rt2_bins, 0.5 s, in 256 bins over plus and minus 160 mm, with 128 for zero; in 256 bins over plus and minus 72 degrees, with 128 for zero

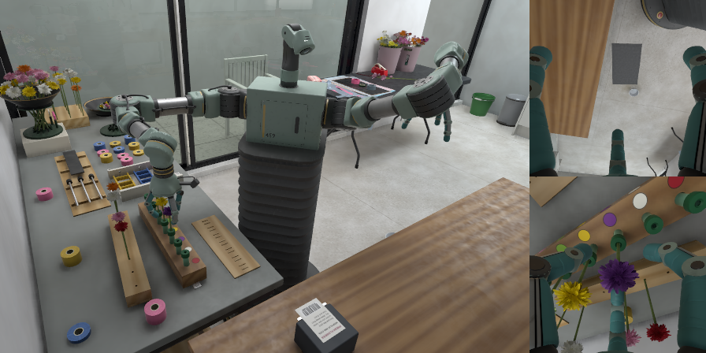R 444 -301 171, 0 0 -100, 97 -25 0, 64, tips 0 -40 147, 34 20 147, -35 20 147. L 47 503 406, 0 0 -100, 0 -100 0, 142, tips 0 82 147, 71 -41 147, -71 -41 147. Base. Camera 1271 154 858, -85 -15 -51, -20 98 4

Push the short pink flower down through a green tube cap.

0 142 97 165 128 128 160 140 128 128 128 128 128 128 128 128 128 128 128 128 128 128 128 0 128 128 128 128 128 128 128 128 128 128 128 128
